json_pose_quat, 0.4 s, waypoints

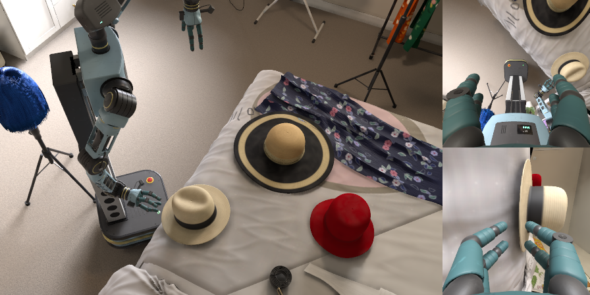R 121 -379 814, 80 -60 -7, 6 -4 100, 27, tips 18 -22 131, 19 22 131, -19 22 131, -19 -22 131. L 412 -1 1404, 0 0 -100, 0 -100 0, 112, tips 19 66 131, 19 -66 131, -19 -66 131, -19 66 131. Camera 71 -1253 2389, 22 56 -80, 95 -32 4
{"right": {"position": [0.121, -0.379, 0.814], "rotation": [0.610, 0.655, 0.328, 0.302], "gripper": 0.027, "thumb": [0.018, -0.022, 0.131], "index": [0.019, 0.022, 0.131], "middle": [-0.019, 0.022, 0.131], "ring": [-0.019, -0.022, 0.131]}, "left": {"position": [0.412, -0.001, 1.404], "rotation": [0.001, -1.000, 0.000, 0.001], "gripper": 0.112, "thumb": [0.019, 0.066, 0.131], "index": [0.019, -0.066, 0.131], "middle": [-0.019, -0.066, 0.131], "ring": [-0.019, 0.066, 0.131]}}

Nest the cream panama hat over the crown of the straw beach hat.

{"right": {"position": [0.127, -0.383, 0.814], "rotation": [0.628, 0.637, 0.317, 0.314], "gripper": 0.028, "thumb": [0.019, -0.022, 0.131], "index": [0.019, 0.022, 0.132], "middle": [-0.019, 0.022, 0.132]}, "left": {"rotation": [0.000, -1.000, 0.000, 0.001]}}
